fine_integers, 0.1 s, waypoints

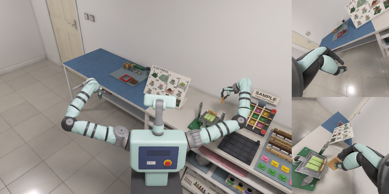R 467 -533 314, -5 9 -99, 82 57 1, 3, tips 12 33 105, 19 49 105, 5 48 105. L 454 399 314, 0 0 -100, -100 9 0, 1, tips 13 -29 104, 13 -49 105, 6 -37 62. Base. Camera -745 115 1240, 79 -3 -61, -2 -100 3
46694,-53321,31388,-14139,-27052,-831,293,1162,3291,10458,1926,4863,10492,492,4825,10537,45433,39859,31358,21198,-23186,-14,107,1270,-2933,10418,1336,-4919,10515,553,-3682,6217,0,0,0

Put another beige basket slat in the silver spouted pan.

45706,-52037,23049,-10724,-28614,-1039,0,1236,4899,9850,1814,4145,10236,458,4018,10143,45396,39828,31383,21086,-23287,31,0,1283,-2927,10418,1287,-4780,10500,552,-3683,6229,-67,-27,-2
